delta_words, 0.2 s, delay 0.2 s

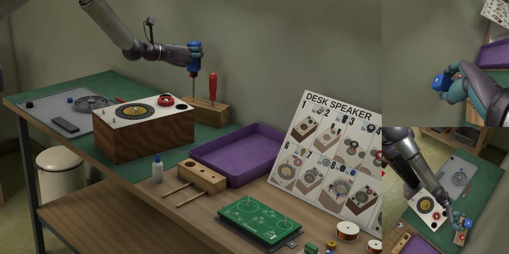R 13 547 1805, 51 21 83, 85 4 -53, 36, tips 13 22 124, 24 72 126, 6 73 126, -9 41 58, -20 39 54. Base. Camera 821, 0 43 90, 100 -1 0

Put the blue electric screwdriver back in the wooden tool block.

R left 2 down 11 away 3 close 15t505534488i498480493m499480493r500500499l501500500 B500500500
